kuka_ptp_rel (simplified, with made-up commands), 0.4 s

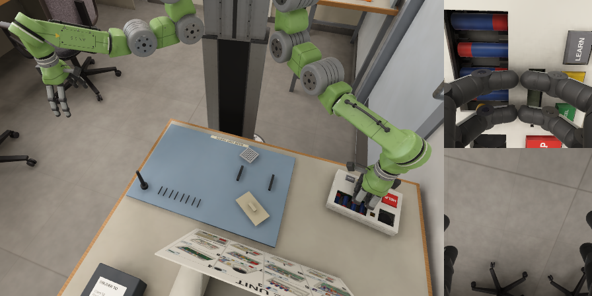R joints 52 -18 95 39 113 156 55, 335 -521 947, 0 0 -100, 99 11 0, 126, tips 18 -74 147, 18 74 147, -18 74 147, -18 -74 147. L joints 37 7 67 23 41 -120 -13, 480 497 834, -1 0 -100, -95 30 1, 1, tips 18 9 131, 18 -8 131, -18 -8 131, -18 8 131. Torso joints 675. Base. Camera 922 140 1579, -59 -12 -80, -19 98 0

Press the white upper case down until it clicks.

R: PTP_REL {A1 -0.32, A2 0.03, A3 0.04, A4 -0.04, A5 -0.20, A6 0.08, A7 0.20}
L: PTP_REL {A1 -0.04, A2 1.08, A3 -3.32, A4 0.11, A5 -1.71, A6 3.03, A7 -1.66}
L: GRIP(0.0)
L: SET_thumb({thumb_x 0.0, thumb_y -6.8, thumb_z -4.9})
L: SET_index({index_x 0.0, index_y 11.6, index_z -7.8})
L: SET_middle({middle_x 0.0, middle_y 11.3, middle_z -7.9})
L: SET_ring({ring_x 0.0, ring_y -11.0, ring_z -7.7})
